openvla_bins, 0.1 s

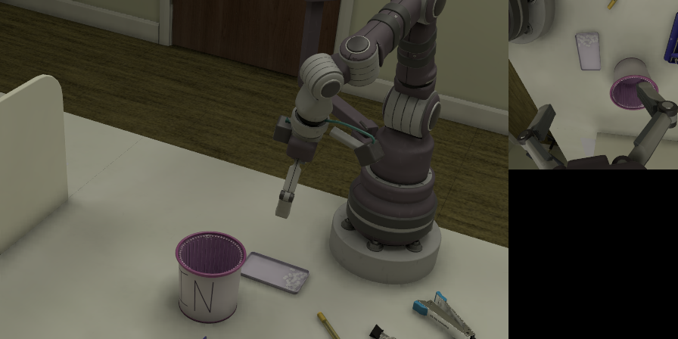R 48 23 1035, -15 69 71, -26 67 -70, 92. Camera 757, 8 -84 -53

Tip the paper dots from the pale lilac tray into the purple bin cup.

131 137 139 158 95 96 255
